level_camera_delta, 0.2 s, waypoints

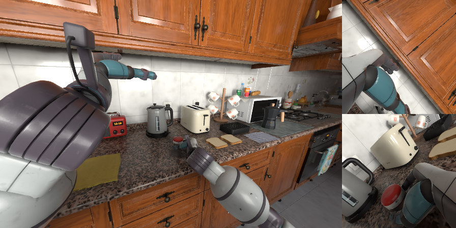R 47 364 629, -66 38 65, 70 1 71, 34, tips 21 21 153, 21 96 154, 8 54 81. L -115 -45 360, 49 -15 86, 83 37 -41, 119, tips 21 13 152, 30 -127 155, 6 -128 154. Camera 388, 0 26 97, 100 0 0

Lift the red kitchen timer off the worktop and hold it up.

R499470490502498498485t504532493i505468493m500501499 L485522505489500503484t500489501i500509500m500510500
